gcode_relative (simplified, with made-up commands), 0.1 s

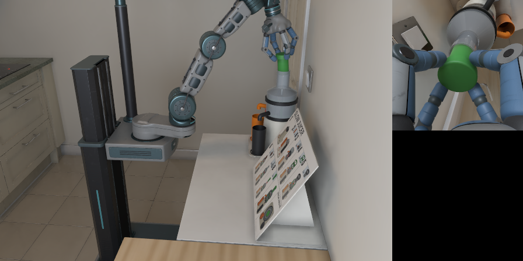R 617 35 414, 28 2 -96, -33 94 -7, 49, tips 0 -34 156, 35 0 157, 0 34 157, -34 0 157. Base. Camera 460 -1446 761, -12 90 -42, 99 12 -2

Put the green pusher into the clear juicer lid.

G91 G1 X1.8 Y0.3 Z-7.6 A-0.1 B1.2 C0.0 S34.2
